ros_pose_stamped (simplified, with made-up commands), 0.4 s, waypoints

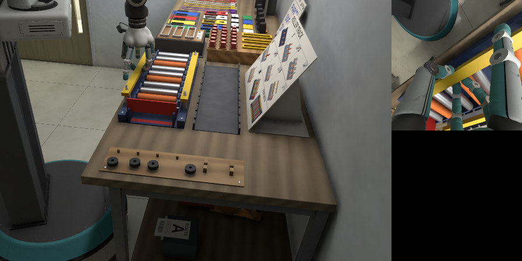R 383 -55 879, 2 -3 -100, 93 -37 3, 21, tips 0 -21 146, 98 -32 141, 10 14 145, -10 14 146, -89 -29 145. Base. Camera 221 -1242 1425, 26 78 -56, 96 -27 6
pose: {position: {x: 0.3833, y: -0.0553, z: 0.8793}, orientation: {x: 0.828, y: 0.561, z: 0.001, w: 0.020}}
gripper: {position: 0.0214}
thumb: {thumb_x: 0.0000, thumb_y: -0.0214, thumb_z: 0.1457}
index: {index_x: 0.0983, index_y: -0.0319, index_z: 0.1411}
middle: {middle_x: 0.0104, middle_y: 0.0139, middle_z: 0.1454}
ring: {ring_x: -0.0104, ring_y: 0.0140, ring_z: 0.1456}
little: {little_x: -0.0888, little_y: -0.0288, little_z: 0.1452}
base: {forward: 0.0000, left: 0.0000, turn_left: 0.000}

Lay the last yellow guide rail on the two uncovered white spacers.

pose: {position: {x: 0.3832, y: -0.0552, z: 0.8787}, orientation: {x: 0.828, y: 0.560, z: -0.001, w: 0.018}}
gripper: {position: 0.0255}
thumb: {thumb_x: 0.0000, thumb_y: -0.0236, thumb_z: 0.1456}
index: {index_x: 0.0974, index_y: -0.0319, index_z: 0.1419}
middle: {middle_x: 0.0122, middle_y: 0.0161, middle_z: 0.1456}
ring: {ring_x: -0.0124, ring_y: 0.0164, ring_z: 0.1459}
little: {little_x: -0.0890, little_y: -0.0285, little_z: 0.1455}
base: {forward: 0.0008, left: 0.0010, turn_left: 0.000}
